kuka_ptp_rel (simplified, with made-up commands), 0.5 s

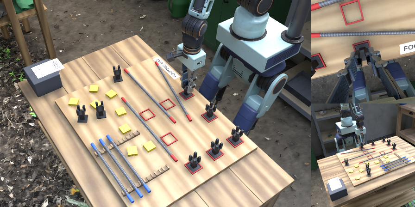R joints 5 20 12 137 -13 25 17, 353 24 923, 0 -2 -100, 0 -100 2, 27. Torso joints 406. Base. Camera 1027 765 1893, -39 -55 -73, -82 57 0

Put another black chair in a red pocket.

PTP_REL {A1 0.13, A2 -0.21, A3 0.06, A4 0.22, A5 0.05, A6 -0.15, A7 -0.13}
GRIP(44.0)
